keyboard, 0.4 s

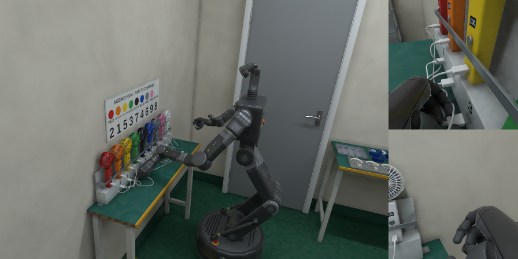R 57 862 2146, -74 67 -10, -42 -34 84, 9, tips 17 30 106, 18 64 108, 7 43 74, -10 40 66, -21 39 59. L -302 992 1582, -57 80 17, 31 3 95, 4, tips 18 -33 106, 18 -60 108, 6 -44 68, -10 -41 60, -21 -40 54. Base. Camera 1023, 3 38 92, 100 -7 0

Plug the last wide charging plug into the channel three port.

R> x1 L> a3 w1 i1 q1 l1 x4 thumb 1 -7 -3 index 1 6 -3 middle 0 0 -2 ring 0 -1 -2 little 0 -1 -1
